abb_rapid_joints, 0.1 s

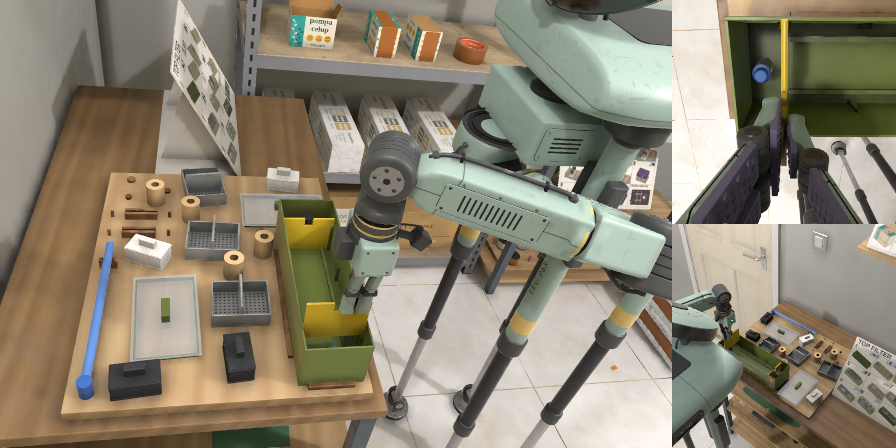R joints -107 108 70 126 -116 -95 -24, 498 219 167, 0 0 -100, 0 -100 0, 3. Torso joints 606. Base. Camera 730 754 779, -24 -74 -63, -97 18 16
MoveAbsJ [-107.0,107.8,69.6,126.2,-116.4,-95.0,-23.5], vmax, fine, tool0;
g_MoveTo 3.1;
Set_torso [605.7];
Set_base [0.0,0.0,0.0];

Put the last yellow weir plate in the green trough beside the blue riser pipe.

MoveAbsJ [-106.9,106.4,71.7,127.6,-114.2,-93.8,-23.9], vmax, fine, tool0;
g_MoveTo 0.0;
Set_base [-0.2,0.2,0.0];
